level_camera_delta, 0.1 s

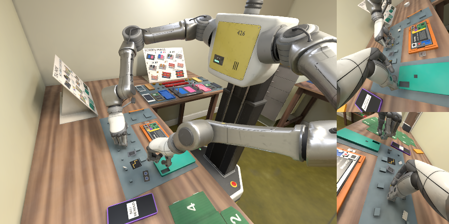R -160 522 523, 14 99 1, 21 -2 -98, 0, tips 18 41 122, 19 60 124, 7 47 74, -11 45 65. L 4 475 388, 0 100 0, 87 0 -50, 1, tips 18 -38 122, 19 -64 124, 7 -47 80, -11 -44 71. Base. Camera 528, 4 54 84, 100 -7 0

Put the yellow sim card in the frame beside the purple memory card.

R498484503503492494500t501504499i501496498m500500500r500500500 L500500500t500500501i499500500m500500500r500500500 B500500500
